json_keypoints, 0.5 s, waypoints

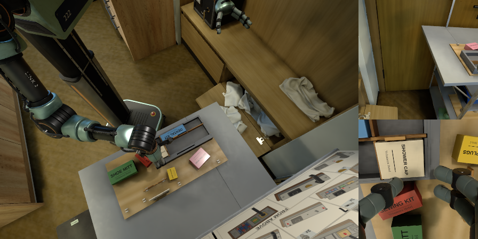R 448 -347 90, 5 0 -100, 68 -73 3, 33, tips 0 -25 145, 12 25 147, -12 25 147. L 636 270 257, 55 -81 -20, -82 -57 6, 126, tips 0 75 145, 12 -74 147, -12 -74 147. Base. Camera 602 -469 830, -14 38 -91, 96 26 -4
{"right": {"points": [442.1, -347.1, 209.4, 429.5, -327.8, 88.7, 465.7, -366.3, 90.4], "thumb": [0.0, -25.2, 145.4], "index": [11.5, 24.8, 146.8], "middle": [-11.5, 24.8, 146.6]}, "left": {"points": [570.7, 367.4, 281.1, 576.1, 228.4, 261.3, 696.1, 311.2, 252.1], "thumb": [0.0, 75.1, 145.4], "index": [11.5, -74.1, 146.5], "middle": [-11.5, -74.1, 146.5]}, "base": [0.0, 0.0, 0.000]}

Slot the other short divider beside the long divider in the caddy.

{"right": {"points": [420.8, -452.1, 189.7, 438.8, -440.3, 70.5, 460.9, -465.5, 76.1], "thumb": [0.0, -14.0, 144.0], "index": [11.5, 14.6, 145.4], "middle": [-11.5, 14.7, 145.2]}, "left": {"points": [570.1, 365.9, 281.9, 575.5, 226.9, 261.9, 695.5, 309.8, 252.9]}, "base": [0.2, 0.1, 0.000]}
